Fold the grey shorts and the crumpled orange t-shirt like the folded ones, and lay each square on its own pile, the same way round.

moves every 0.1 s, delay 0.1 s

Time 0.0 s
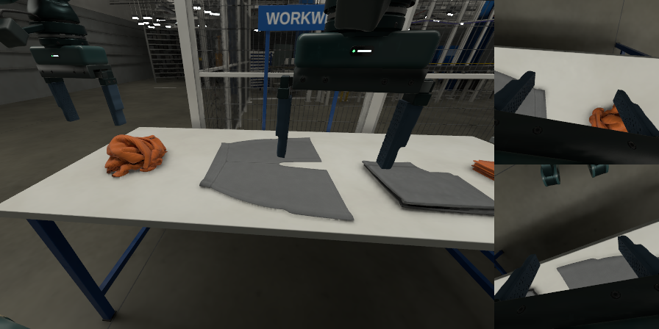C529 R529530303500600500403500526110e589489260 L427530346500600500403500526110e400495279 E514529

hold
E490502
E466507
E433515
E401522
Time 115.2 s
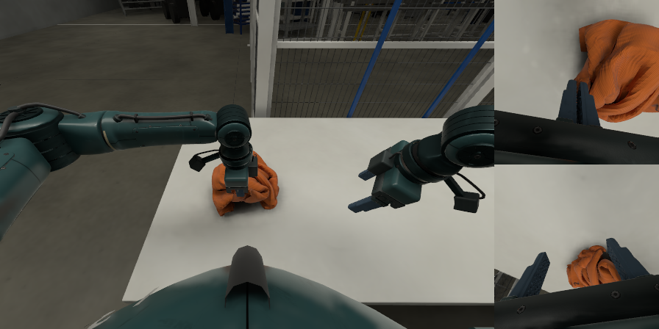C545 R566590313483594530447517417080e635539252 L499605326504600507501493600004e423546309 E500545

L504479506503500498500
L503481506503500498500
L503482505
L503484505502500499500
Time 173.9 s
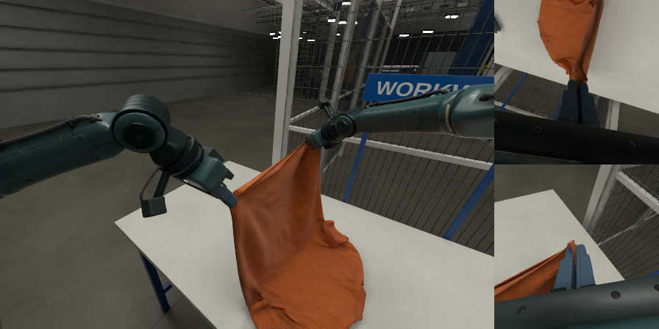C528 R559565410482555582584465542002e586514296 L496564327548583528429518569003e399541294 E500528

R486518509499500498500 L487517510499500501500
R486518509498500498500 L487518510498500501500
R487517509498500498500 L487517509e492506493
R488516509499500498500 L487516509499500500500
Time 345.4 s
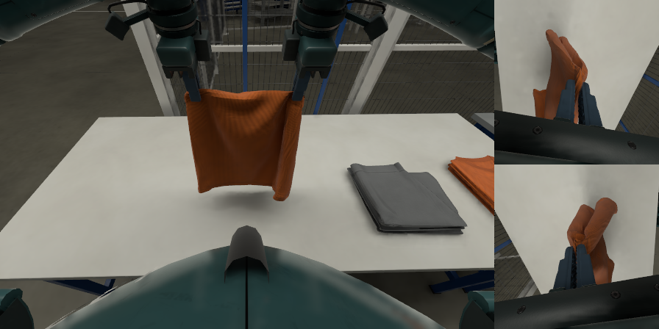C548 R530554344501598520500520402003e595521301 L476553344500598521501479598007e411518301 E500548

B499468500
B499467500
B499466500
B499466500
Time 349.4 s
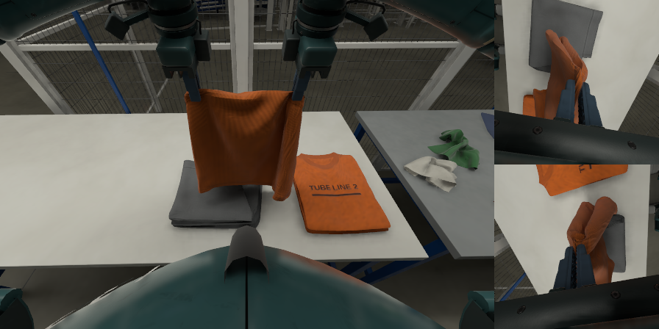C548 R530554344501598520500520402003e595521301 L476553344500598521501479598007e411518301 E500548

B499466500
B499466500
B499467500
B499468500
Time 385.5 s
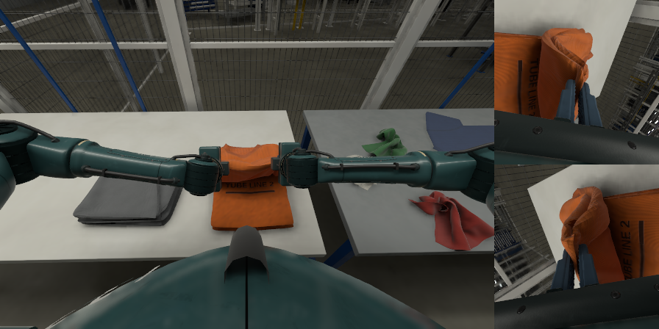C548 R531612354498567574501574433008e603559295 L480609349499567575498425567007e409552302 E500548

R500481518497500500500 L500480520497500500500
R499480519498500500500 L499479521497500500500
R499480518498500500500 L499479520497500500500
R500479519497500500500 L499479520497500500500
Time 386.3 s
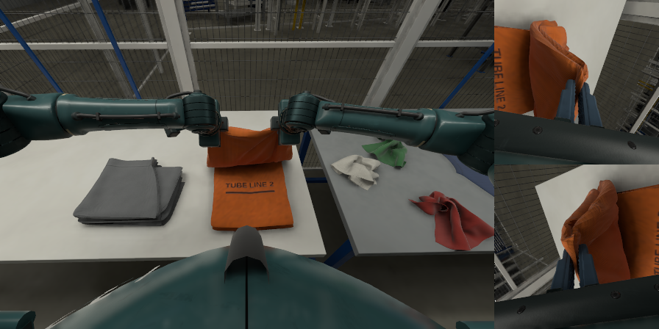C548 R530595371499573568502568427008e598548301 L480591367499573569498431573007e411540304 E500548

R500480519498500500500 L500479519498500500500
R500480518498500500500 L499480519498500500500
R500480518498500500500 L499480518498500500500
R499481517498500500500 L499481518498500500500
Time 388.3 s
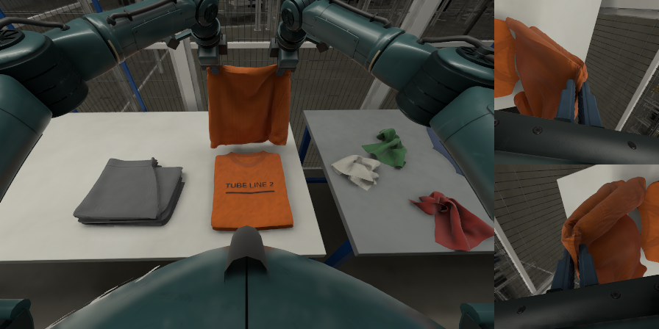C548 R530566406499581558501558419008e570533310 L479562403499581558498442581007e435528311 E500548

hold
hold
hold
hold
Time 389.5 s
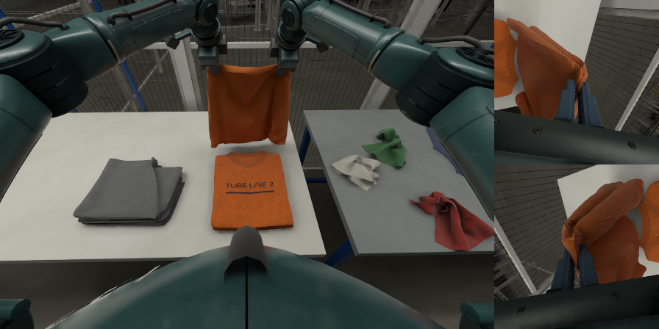C548 R530566406499581559501559419008e570533311 L479562403499581559498441581007e435528311 E500548

hold
hold
hold
hold
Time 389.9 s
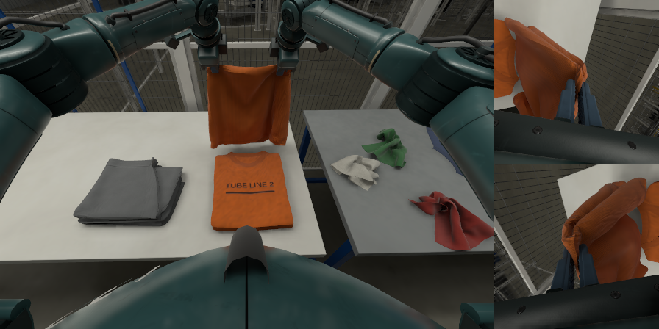C548 R530566406499581559501559419008e570533311 L479562403499581559498441581007e435528311 E500548

hold
hold
hold
hold
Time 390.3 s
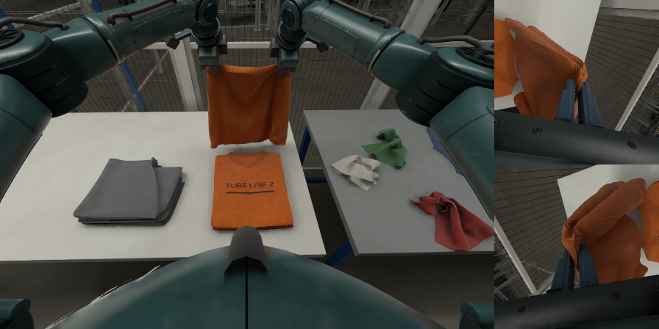C548 R530566406499581559501559419008e570533311 L479562403499581559498441581007e435528311 E500548

hold
hold
R500497492499499500500 L500497493499499500500
R500494485497498499500 L500494485497498500500
R502492482496498499500 L499492481496498500500
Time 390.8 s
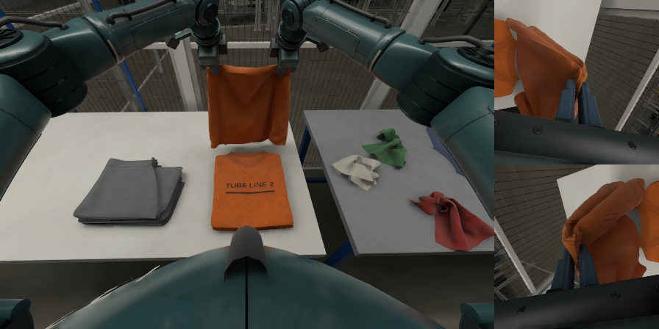C548 R530566406499581559502559419008e571532310 L479562402499581559498441581007e435528311 E500548

R501492482496498500500 L500493480496498500500
R501493483497498500500 L500494481496497500500
R501494482496497500500e512493496 L501493481496497499500e492491497
R501494482496497499500 L501493480496497499500
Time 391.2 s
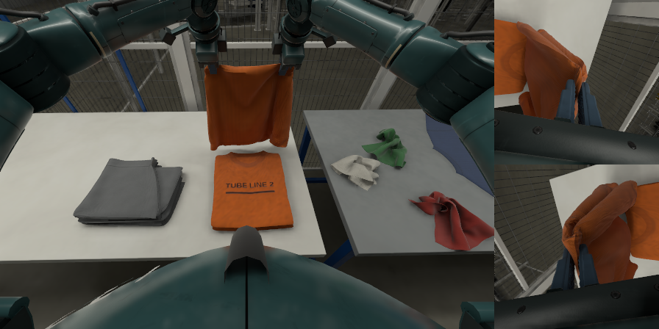C548 R530563397497584554505554416008e577531309 L479558393497584554495446584007e431525310 E500548

R501493482496497499500 L501493479496497500500
R500494482496497500500 L501494478496498500500
R501495482495498500500 L502494477496498499500
R501495483495498499500 L502495477495497499500
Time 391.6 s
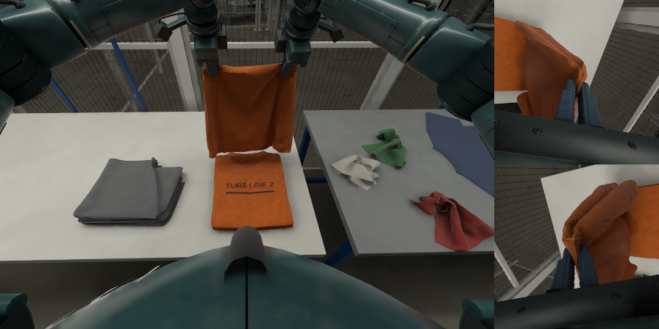C548 R531560389495587549509549413008e582529308 L480555384495587549491451587007e427522308 E500548

R500495484495497499500 L502496476495496500500
R500497485495496500500 L502497475495496500500
R500498485495495499500 L502497474494495499500e496494497
R500499486495492498500 L503498473494492498500e497494497
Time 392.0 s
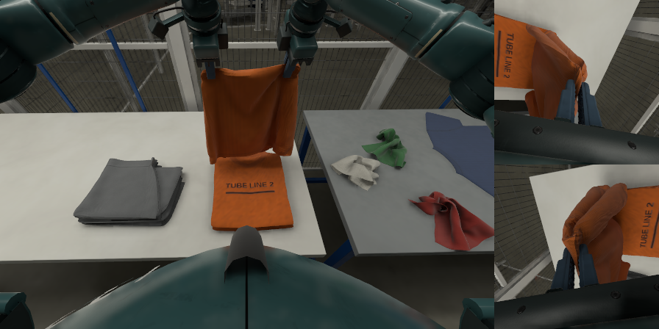C548 R531558382494591542513542410008e584528307 L480554373494590542486457589007e425521307 E500548

R500500487494489498500 L504499471494489497500e498495498
R500500488494488497500 L506500470494488497500
R500500488494488497500 L508500469494488497500
R500500488494487497500 L509500468494488497500
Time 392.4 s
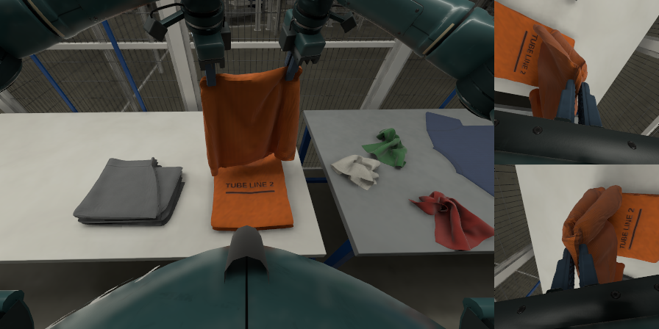C548 R531558376491594533528534410008e585527306 L482553361491594533472466590007e423518306 E500548

R500500489494487497500 L510499468494487497500
R500500489494487496500 L511499468493486497500e502489497
R500500490494487496500 L512500468493486497500e504486497
R500500490494487497500 L513500469493487497500e505489498
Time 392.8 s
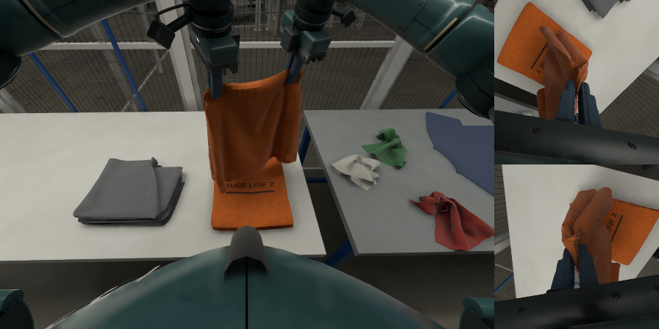C548 R531558372490597523545525414008e585527306 L486553348490597524455474586007e424516306 E500548

R501500490494487497500 L514500470493487496500e505488497
R501500490494486497500 L515500472494486496500e506489497
R501500490494486496500 L516500473494486497500e507494499
R501500490496487497500 L518500474496486497500
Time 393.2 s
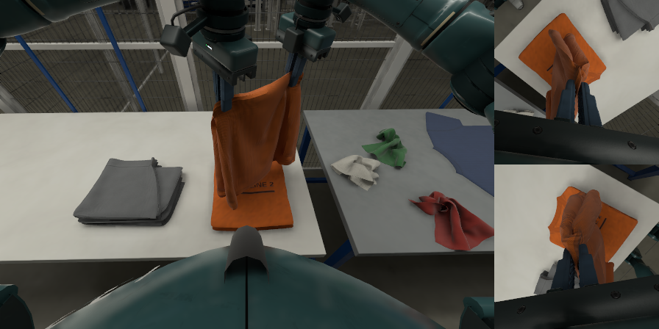C548 R531558367491599511565514425007e583526307 L492553333492599511435486575007e426511305 E500548

R502500491498487497500 L519500475498486497500
R503501491498486497500 L521500476498487497500
R504500491499486498500e505496498 L522500478498487497500
R504500492499487498500 L523500480499487498500
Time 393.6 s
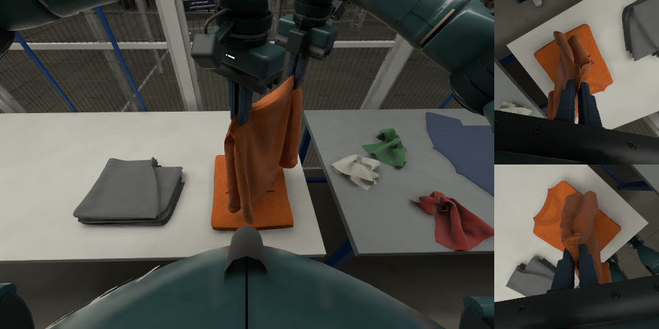C548 R532558362495600505580507440007e583526307 L501553322494600505421492561007e431509305 E500548

R505500493499488497500 L525500481499487498500
R505501493499488498500 L525500482499487497500
R505501493499488498500 L524501484498488497500
R505500494499489498500 L523501487499489498500e518494499
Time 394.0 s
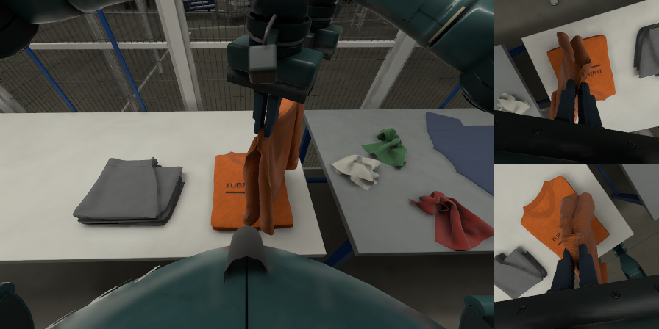C548 R534558359497600502590504456007e585525306 L511553313497600502410496544007e439507305 E500548

R505500495499489498500e504495498 L522500488499489498500e518493498
R505500495499490498500e504492497 L522500490499489498500
R505500495499491499500e505494497 L521500492499490499500
R505500496499491500500 L520500493500492499500
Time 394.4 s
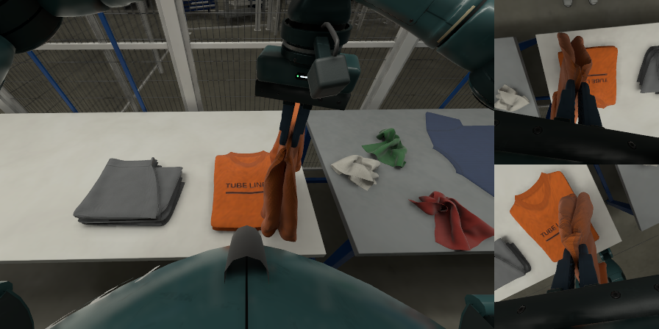C548 R536558357500600500596500472007e587524305 L521553308499600500404499528007e447505305 E500548

R505500497500492500500 L519500493500492499500
R505500497500492500500 L519501494500492500500
R506500497500493500500 L519500495500492500500
R506501497500493500500 L519500496501493499500
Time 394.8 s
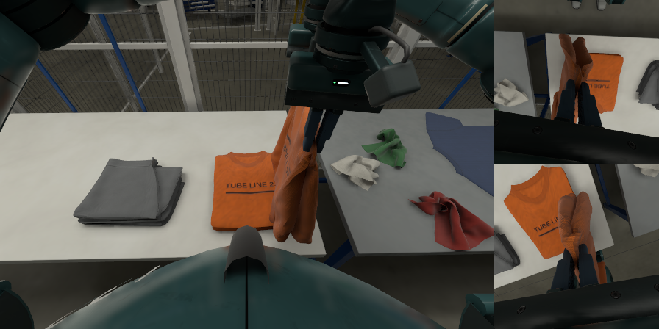C548 R538559355500600500599500484007e589524304 L530554305500600500401500516007e455505304 E500548

R506501497500493500500 L518500496501493499500
R506500497500493499500 L518500497500493500500
R506500498500494499500 L517500498500493500500
R504500499500496500500 L510501498
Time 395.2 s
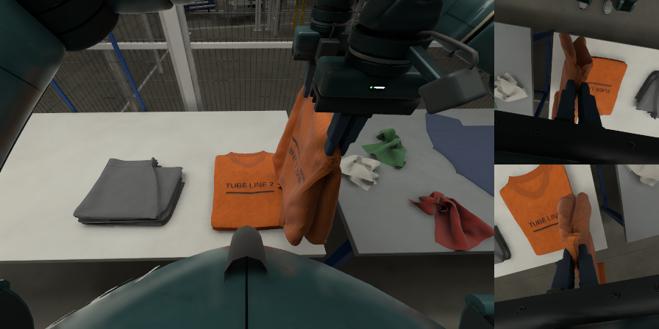C548 R541559354500600500600500495007e592524303 L538554303500600500400500505007e463504302 E500548

L503500499
hold
hold
L500500500
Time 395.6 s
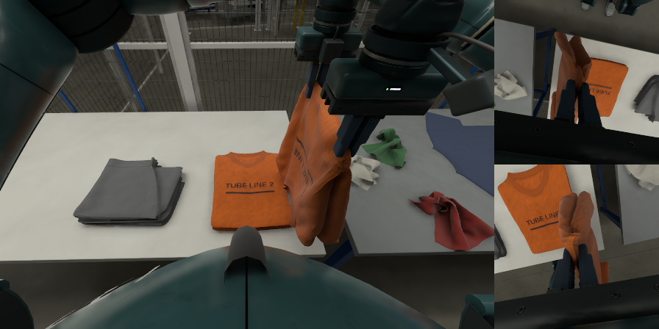C548 R542559353500600500600500498007e593524303 L541554302500600500400500502007e466504301 E500548

hold
hold
hold
hold
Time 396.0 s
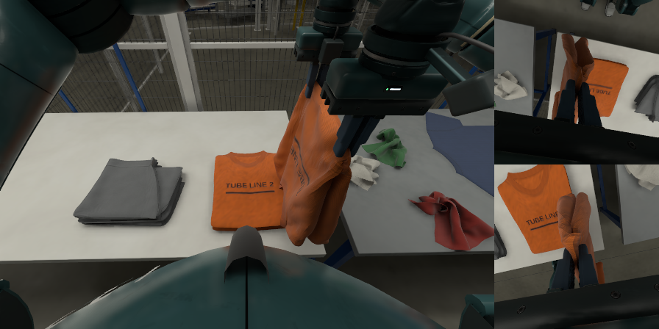C548 R542559353500600500600500498007e593525303 L541554302500600500400500502007e466504301 E500548

hold
B500502500
B500504500
B500505500
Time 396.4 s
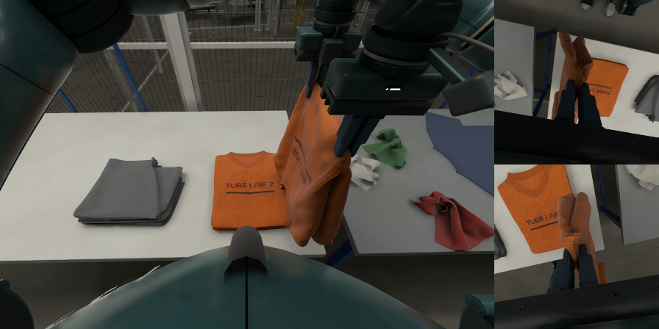C548 R542559353500600500600500498007e593524303 L541554302500600500400500502007e466504301 E500548

B500506500
B501508500
B501509500
B500511500
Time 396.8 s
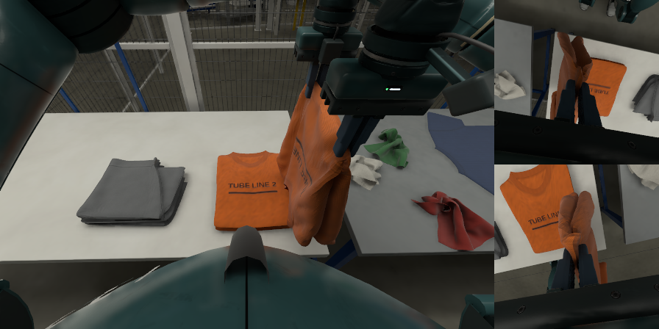C548 R542559353500600500600500498007e593524303 L541554302500600500400500502007e466504301 E500548

B500512500
B501514500
B501515500
B501516500
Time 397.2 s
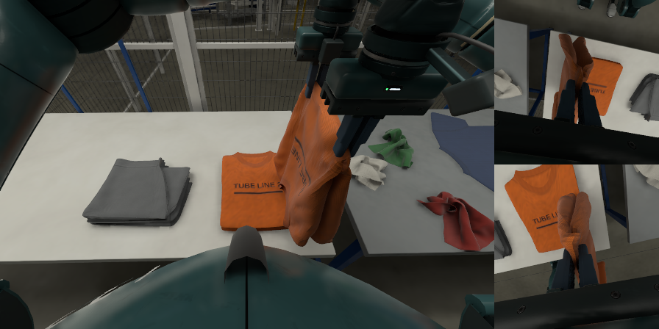C548 R542559353500600500600500498007e593525303 L541554302500600500400500502007e466504301 E500548

B501518500
B501520500
B501521500
B501521500
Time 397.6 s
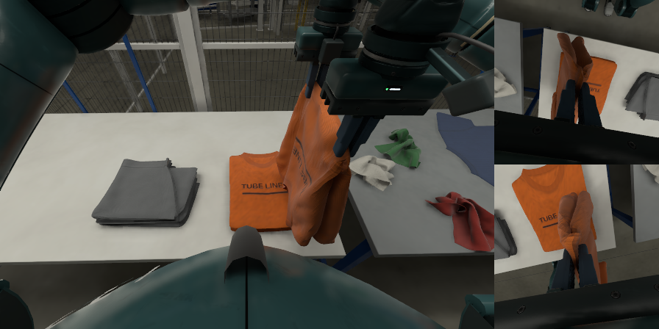C548 R542559353500600500600500498007e593524303 L541554302500600500400500502007e466504301 E500548

B501523500
B501524500
B501525500
B501526500
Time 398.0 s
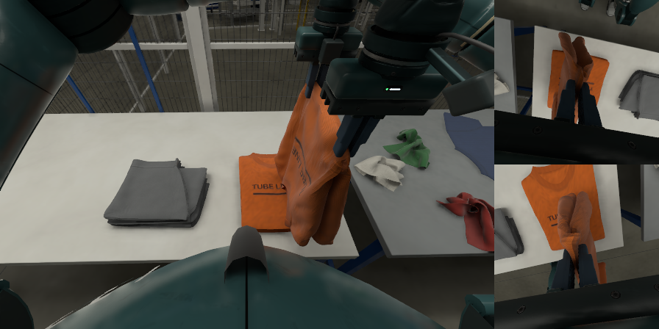C548 R542559353500600500600500498007e593524303 L541554302500600500400500502007e466504301 E500548

B501528500
B501529500
B502530500
B502531500
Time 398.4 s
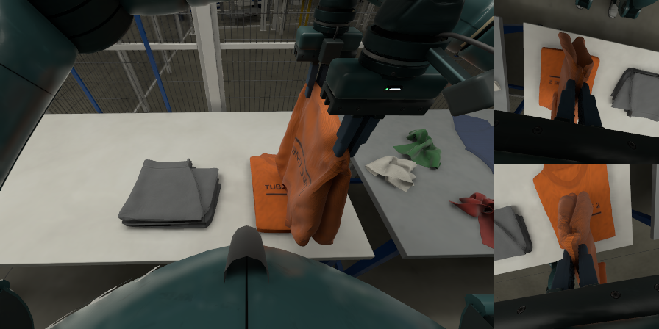C548 R542559353500600500600500498007e593524303 L541554302500600500400500502007e466504301 E500548

B502532500
B501533500
B501534500
B502534500
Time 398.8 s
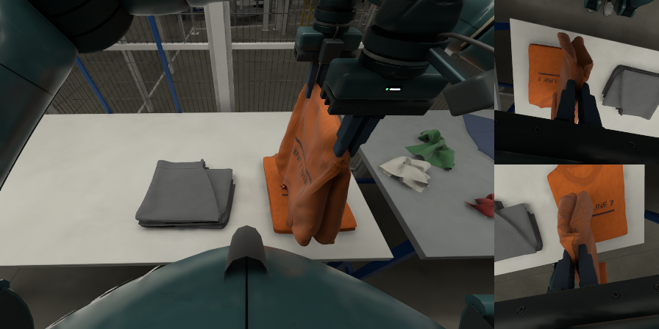C548 R542559353500600500600500498007e593524302 L541554302500600500400500502007e466504301 E500548

B502535500
B502536500
B502536500
B502537500
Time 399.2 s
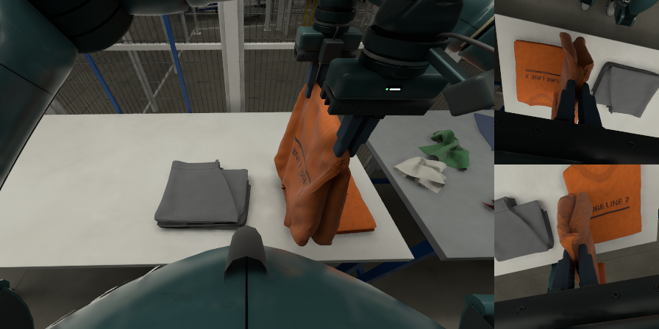C548 R542559353500600500600500498007e593524302 L541554302500600500400500502007e466504301 E500548

B501538500
B501538500
B502539500
B502540499
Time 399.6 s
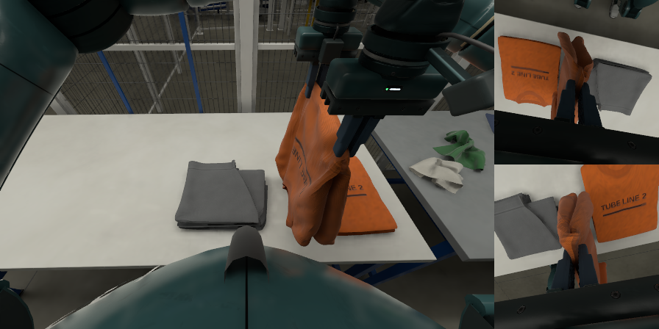C548 R542559353500600500600500498007e593524303 L541554302500600500400500502007e466504301 E500548

B502539499
B502539500
B502540500
B502540500
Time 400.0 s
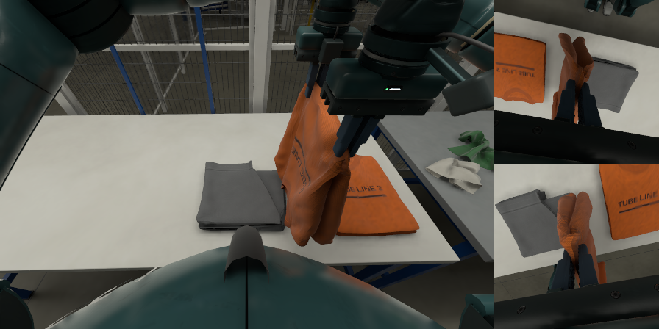C548 R542559353500600500600500498007e593524303 L541554302500600500400500502007e466504301 E500548

B502541500
B502541500
B502540500
B502540500
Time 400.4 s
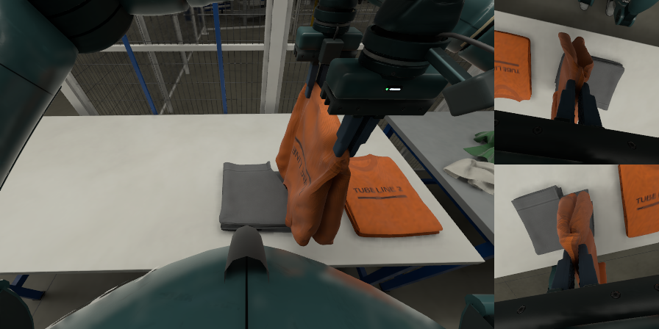C548 R542559353500600500600500498007e593524303 L541554302500600500400500502007e466504301 E500548

B502541500
B502541500
B501540500
B501539500
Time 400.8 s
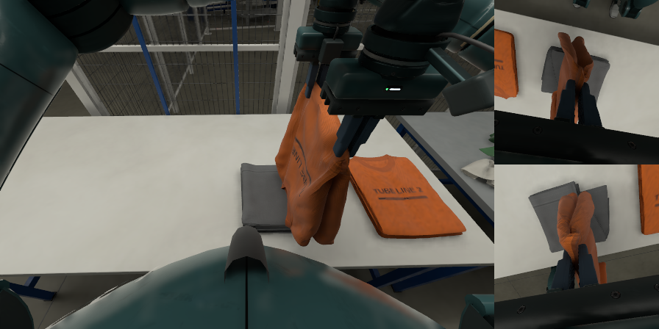C548 R542559353500600500600500498007e593524303 L541554302500600500400500502007e466504301 E500548

B502539500
B502540500
B502539500
B502539500
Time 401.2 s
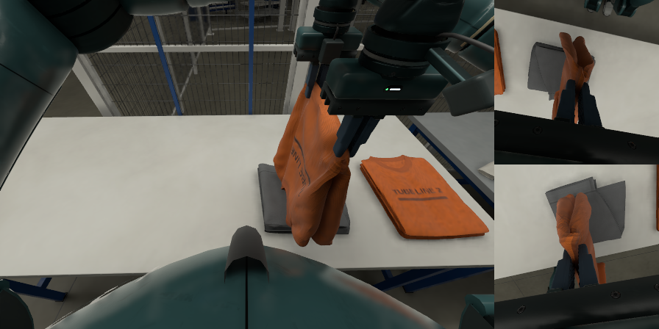C548 R542559353500600500600500498007e590524303 L541554302500600500400500502007e464504301 E500548

B502537500
B502536500
B502536500
B501536500
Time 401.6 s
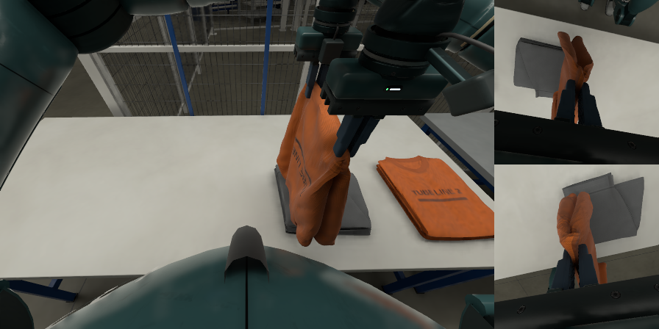C548 R542559353500600500600500498007e593524303 L541554302500600500400500502007e466504301 E500548

B501536500
B502535500
B502534500
B502533500
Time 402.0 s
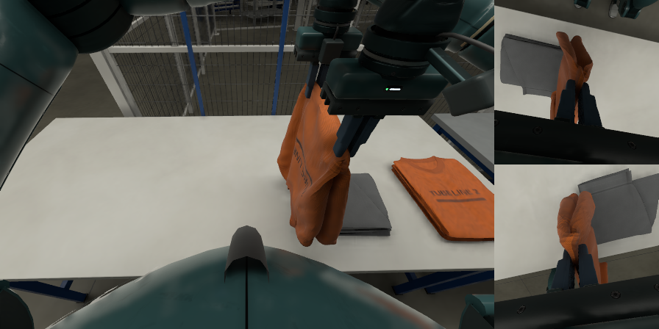C548 R542559353500600500600500498007e593525303 L541554302500600500400500502007e466504301 E500548

B501532500
B501531500
B501530500
B502528500
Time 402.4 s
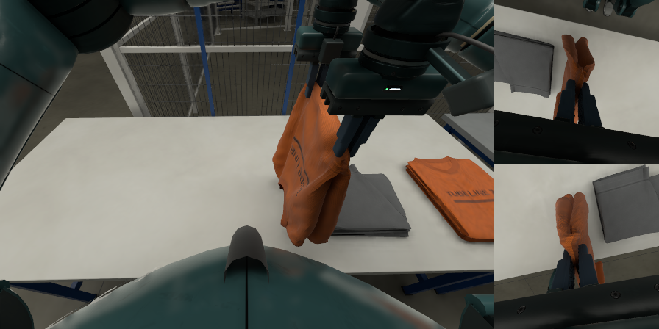C548 R542559353500600500600500498007e593524303 L541554302500600500400500502007e466504301 E500548

B502527500
B501527500
B501526500
B501524500
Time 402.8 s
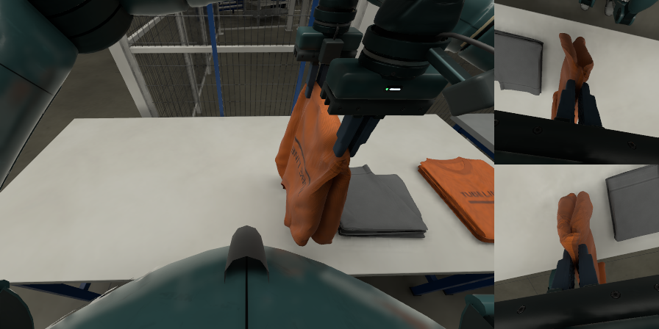C548 R542559353500600500600500498007e591524302 L541554302500600500400500502007e464504301 E500548

B501523500
B501522500
B501521500
B501519500
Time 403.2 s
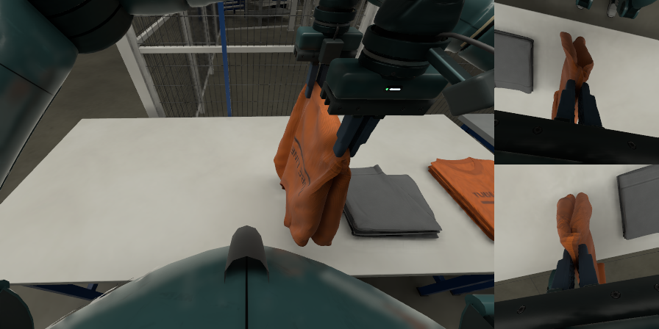C548 R542559353500600500600500498007e593524303 L541554302500600500400500502007e466504301 E500548

B501518500
B501517500
B501515500
B501514500
